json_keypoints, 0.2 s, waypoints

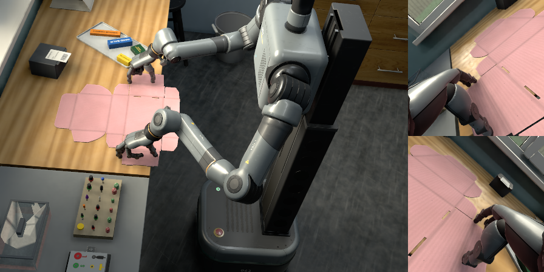R 533 -261 779, -7 0 -100, 100 -1 -7, 50, tips 17 1 123, 28 92 125, 6 44 75, -13 40 67. L 507 131 779, -7 -1 -100, -100 0 7, 96, tips 17 13 122, 29 -107 123, 6 -109 123, -12 -32 90. Base. Camera 413 1205 2095, -8 -67 -74, -99 -1 11
{"right": {"points": [540.7, -260.9, 898.3, 497.5, -260.6, 780.9, 567.7, -261.2, 776.2], "thumb": [17.1, 0.6, 123.4], "index": [27.7, 91.6, 124.9], "middle": [5.6, 43.6, 74.9], "ring": [-13.1, 40.1, 66.8]}, "left": {"points": [515.7, 131.8, 898.8, 449.1, 131.2, 783.4, 564.8, 131.3, 774.9], "thumb": [16.8, 13.0, 121.8], "index": [29.1, -106.6, 123.3], "middle": [5.6, -109.5, 123.4], "ring": [-11.9, -32.0, 89.5]}, "base": [0.0, 0.0, 0.000]}

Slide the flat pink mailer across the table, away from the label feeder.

{"right": {"points": [527.3, -260.4, 894.0, 482.5, -260.5, 777.5, 550.9, -261.0, 771.4], "thumb": [17.1, 0.5, 123.4], "index": [27.7, 86.8, 125.5], "middle": [5.6, 43.6, 74.8], "ring": [-13.0, 40.2, 67.1]}, "left": {"points": [543.7, 120.9, 929.6, 474.8, 120.2, 815.4, 590.3, 120.3, 804.7], "thumb": [16.9, 12.7, 121.9], "index": [29.1, -101.6, 125.3], "middle": [5.6, -104.5, 126.4], "ring": [-11.8, -31.9, 89.4]}}
